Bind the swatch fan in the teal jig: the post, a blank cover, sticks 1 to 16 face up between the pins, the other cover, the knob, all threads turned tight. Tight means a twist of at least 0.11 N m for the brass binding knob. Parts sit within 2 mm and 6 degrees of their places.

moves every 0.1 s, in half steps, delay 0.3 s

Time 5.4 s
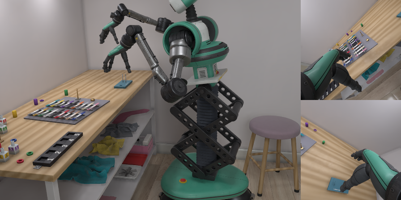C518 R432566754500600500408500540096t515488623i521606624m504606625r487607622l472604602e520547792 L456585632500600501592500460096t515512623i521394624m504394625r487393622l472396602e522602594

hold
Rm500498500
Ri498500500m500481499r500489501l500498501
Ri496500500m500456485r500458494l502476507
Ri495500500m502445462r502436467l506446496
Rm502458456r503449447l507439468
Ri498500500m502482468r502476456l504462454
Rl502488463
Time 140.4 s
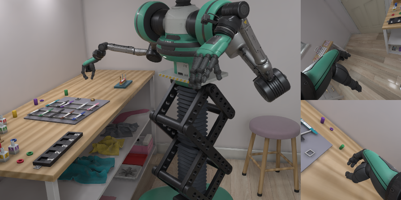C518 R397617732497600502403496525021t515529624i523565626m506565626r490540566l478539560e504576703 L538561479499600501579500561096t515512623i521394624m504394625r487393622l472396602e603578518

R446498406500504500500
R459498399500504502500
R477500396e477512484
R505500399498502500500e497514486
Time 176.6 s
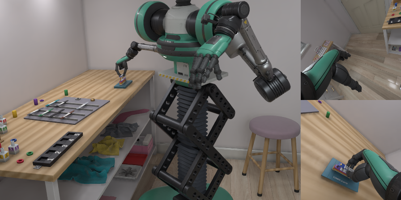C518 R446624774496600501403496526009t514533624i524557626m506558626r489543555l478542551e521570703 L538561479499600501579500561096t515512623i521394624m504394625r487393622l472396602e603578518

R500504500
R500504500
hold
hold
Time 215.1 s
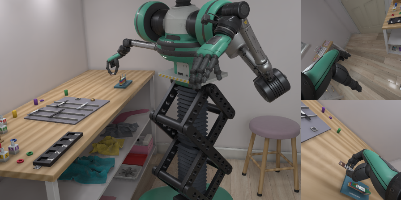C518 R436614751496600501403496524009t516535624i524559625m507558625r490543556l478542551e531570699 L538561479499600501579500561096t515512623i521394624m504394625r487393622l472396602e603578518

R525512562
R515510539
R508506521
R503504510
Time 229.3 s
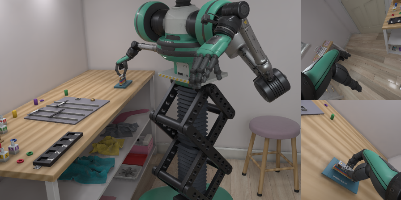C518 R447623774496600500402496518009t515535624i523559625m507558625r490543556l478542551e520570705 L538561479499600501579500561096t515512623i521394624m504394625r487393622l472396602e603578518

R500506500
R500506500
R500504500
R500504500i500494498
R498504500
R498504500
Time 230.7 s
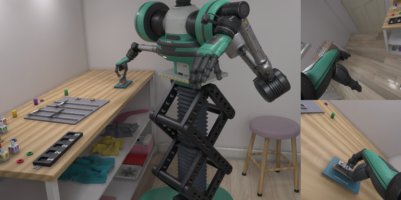C518 R447626774496600500402496518009t515534624i524559625m507558625r490543556l478542551e519571704 L538561479499600501579500561096t515512623i521394624m504394625r487393622l472396602e603578518

Rt500504499i500499500m500497499
R500502500t500499500i500501500m500501500
Rt500499500i500501500m500501500
Rt500498500i500502500m500502500
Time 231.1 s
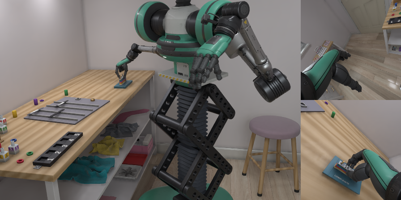C518 R447628774496600500402496518009t515534624i524559625m507558625r490543556l478542551e518571704 L538561479499600501579500561096t515512623i521394624m504394625r487393622l472396602e603578518

Rt500498500i500503500m500502500
Rt500496500i500504500m500504500
Ri500502500m500504500r500499502l500499501
R500496500t500498500r500498504l500499503
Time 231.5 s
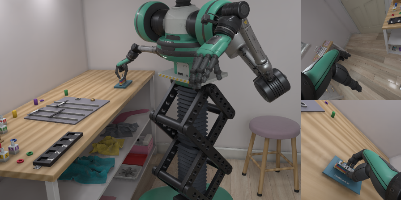C518 R447628774496600500402496518014t515532625i524561625m507560626r490543556l478542551e518571704 L538561479499600501579500561096t515512623i521394624m504394625r487393622l472396602e603578518

R498478498r500496505l501498506
R496458494i499500500m499501500r500498506l500500504
R484450479r500500504l500500502
R468454459r500501503l500500502
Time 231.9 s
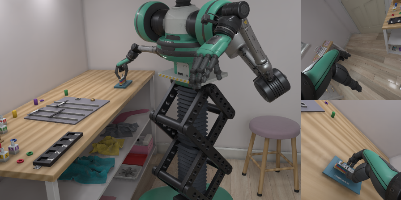C518 R446627774496600500402496518020t515529625i524564625m507564626r490542558l478541553e518571704 L538561479499600501579500561096t515512623i521394624m504394625r487393622l472396602e603578518

R451470438r500500502
R437484423500502500500r500500502
R431494416r500500502l500500502
R431498416498502500500
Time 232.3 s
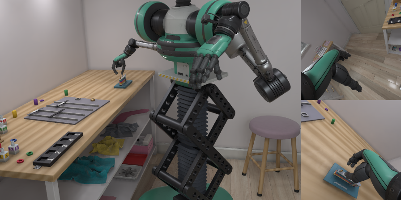C518 R442618768496600501402496518021t515529625i523564625m506565626r490541564l478540557e522570704 L538561479499600501579500561096t515512623i521394624m504394625r487393622l472396602e603578518

R431500416498504500500
R431498416500504500500l501499501
R432498413500504500500
R432500413500504500500
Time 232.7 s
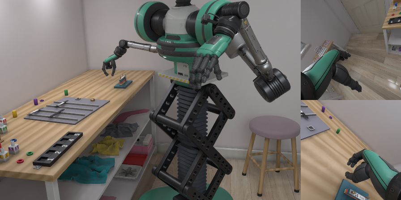C518 R427617750497600500402497520021t515529625i523564625m506565626r490541566l478540559e523572702 L538561479499600501579500561096t515512623i521394624m504394625r487393622l472396602e603578518

R433500415500504500500
R431498416500504502500
R431498416500504502500
R431500416500504500500
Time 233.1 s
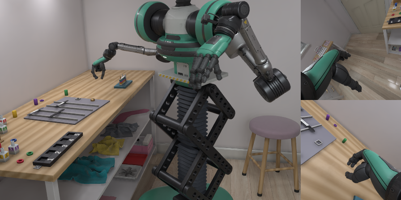C518 R413617732497600501403497523021t515528625i523564625m506565626r490540566l479539560e518576700 L538561479499600501579500561096t515512623i521394624m504394625r487393622l472396602e603578518

R433500415498504500500
R433500415498504500500
R431498416500506500500
R431498416
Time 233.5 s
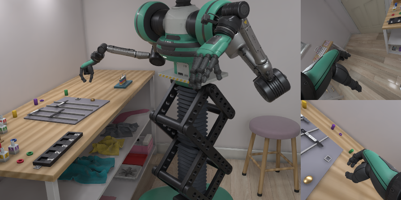C518 R398617714497600501403497526021t515528625i523564625m506565626r490540566l479539560e508580699 L538561479499600501579500561096t515512623i521394624m504394625r487393622l472396602e603578518

R433498415500504500500
R433500415500504500500
R433500415500506500500
R433500415e423496472
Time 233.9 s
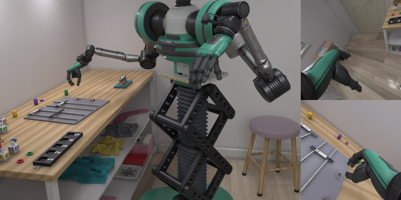C518 R383617696497600501404497529021t515528625i523564625m506565626r490540566l479539560e493583696 L538561479499600501579500561096t515512623i521394624m504394625r487393622l472396602e603578518

R433502415500504502500e423492468
R433506415500504502500
R433510415500504500500
R433514415
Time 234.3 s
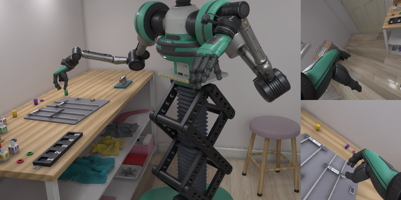C518 R369617678497600501405497533021t515528625i523564625m506565626r490540566l479539560e477584690 L538561479499600501579500561096t515512623i521394624m504394625r487393622l472396602e603578518

R433520417498502502500
R437528417498502502500
R441534423
R448536432500502500500
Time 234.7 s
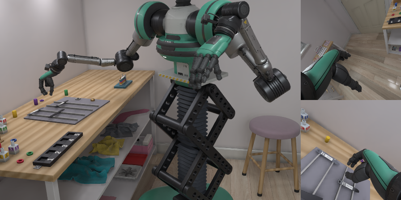C518 R354620660498600502406497535021t515528625i523564625m506565626r490540566l479539560e460582680 L538561479499600501579500561096t515512623i521394624m504394625r487393622l472396602e603578518

R464532453
R481528471
R493522487
R497512494
